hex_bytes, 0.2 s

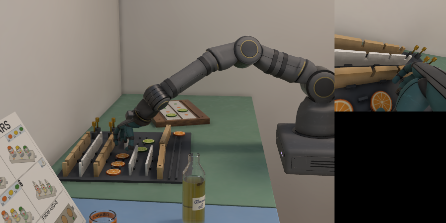R -148 491 1414, -22 96 -15, -59 -1 80, 35, tips 13 7 93, 12 72 94, 5 36 62. Base. Camera 1370, 0 25 97, 100 1 0

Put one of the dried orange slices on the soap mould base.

7D07F489381280F805911800800800800800800800800800800800800
